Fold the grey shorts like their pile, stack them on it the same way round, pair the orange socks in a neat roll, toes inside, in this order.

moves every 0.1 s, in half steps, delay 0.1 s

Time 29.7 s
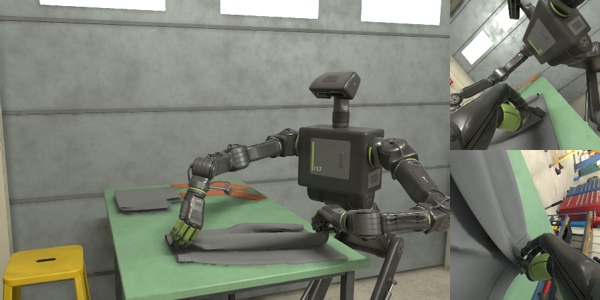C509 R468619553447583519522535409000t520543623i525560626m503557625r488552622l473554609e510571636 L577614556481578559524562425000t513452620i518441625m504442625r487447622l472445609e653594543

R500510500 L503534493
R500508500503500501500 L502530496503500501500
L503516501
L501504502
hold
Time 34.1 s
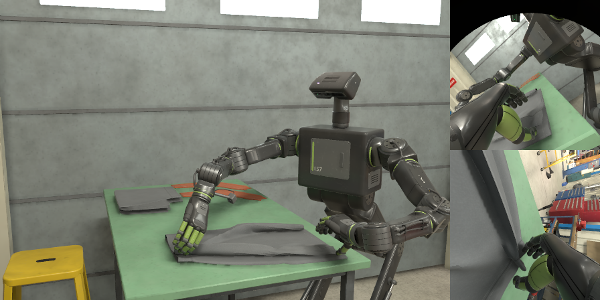C509 R469619547441580506523524406047t515518624i521579625m504580625r488578622l472580609e508575640 L580616546481578559524562426056t515489625i521418625m504417625r487417621l472415609e650593543

R498500508489500497500t501513497i500492499m500495499r500496500 L494476499492500498500i500499500
R497498507489500497500t500504500i500495500m500495500r500495500l500495500 L493476500492500498500i500498500m500498500r500498500l500499500
R499498506489500497500t500501500i500496500m500495500 L491476501491500496500
R499500506492500498500t499500501i500497500m500496500r500495500l500495500 L488478500489500497500t500502500i500498500r500498500l500499500
R499498506492500498500i500496500m500495500 L488482500489500497500l500499500
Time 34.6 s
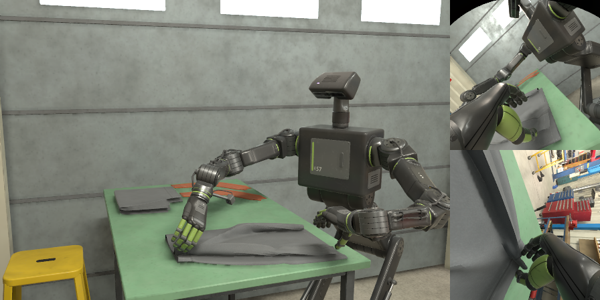C509 R469620547443582498524514404034t515523624i521572625m504573625r488572622l472573609e504578645 L578610545483583553526555421060t515490625i521416625m504415625r487415621l472413609e649589541

R499498506t500504500i500498500m500499500r500496500l500496500 L487486501488500496500m500499500r500499500l501499500e487480494
Rt501515496i500492498m500496499r500496500l500497500 L485490502488500496500i500499500
Rt500504500i500496500m500495500r500495500l500495500 L482492502488498496500t500501500m500498500r500499500
Rt500501501r500496500 L479494504485496495500i500499500l500499500
R500498504t499498502i500499501m500496501r500495500l501495500 L475492506485496495500t500502500i500499500r500498500
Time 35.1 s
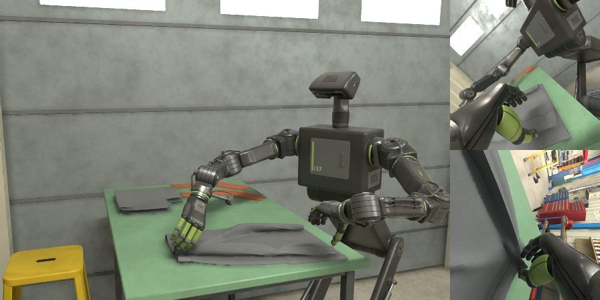C509 R469620548444582495524511403018t515533623i521565625m504566625r488565622l472567609e503579647 L574608545486589543529545415063t515492625i521414625m504414625r487414621l473412609e646585540

Rt500501500i500497500m500495500 L474494507485498495500i500499500
R500500504t500504500i500496500m500495500r500495500l500495500 L472494508485498495500i500499500m500499500l500499500
Rt500504500i500496500m500495500 L470494512486498497500i500499500
R500498504i500496500m500495500r500494500l500495500 L467496511486498497500t500501500i500499500r500499500l500499500
Rt500504500i500496500m500495500r500494500l500495500 L467496511488498496500i500499500
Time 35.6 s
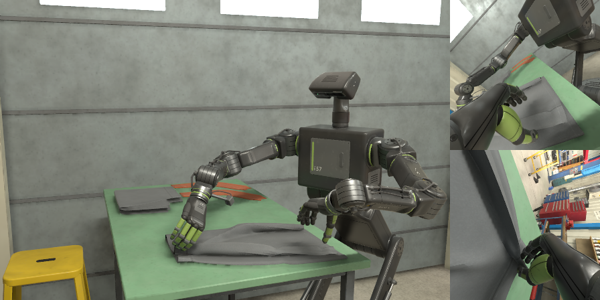C509 R469620548444582495524511403010t515535624i521560625m504559625r488558622l472560609e503579647 L566607546490595530532532411066t515494625i521413625m504413625r487412621l473410609e640582540

Rt500504500i500496500m500495500r500494500l500495500 L468496513488496496500i500499500m500499501l500499500
Rt500504500i500496500m500495500r500494500l500495500 L466494514488496496500i500499500
Rt500504500i500495500m500494500r500494500l500495500 L468496513489498497500t500501500i500499500m500499500r500499500
Rt500505500i500495500m500494500l501495500 L470496512489498497500
Rt500506500i500494500m500494499 L471496511491498496500i500499500
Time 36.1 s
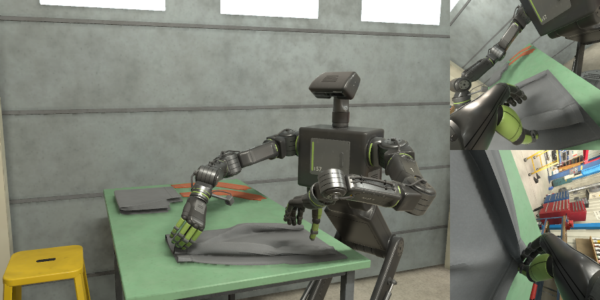C509 R468620548444582495524511403001t515538625i521555626m504552626r488548622l472552609e503579647 L557607548493598519535521409068t515495625i521412625m504411625r487411621l473410609e632580541

Rt500505500i500493499 L474498511492498498500e473486502
Rt500507498 L477498509493498500500
Rt502523491i498487495m501491495 L487496506496500500500
Rt504536484i498481492m502487494
Rt505542478i498478489m502487493
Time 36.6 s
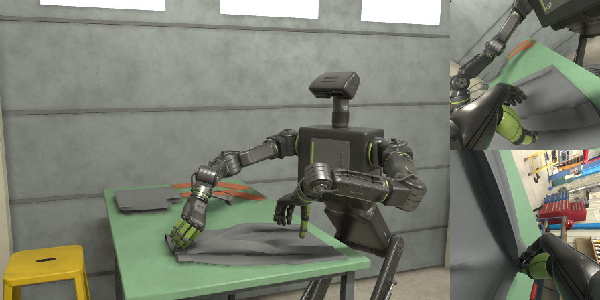C509 R468620548444582495524511403000t515539626i521552626m503549626r488547622l473549609e503579647 L551607549495599513537514408069t515495625i521411625m504411625r487411621l473410609e628578541

Rt505541478
hold
hold
Rt504538479
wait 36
R502494499
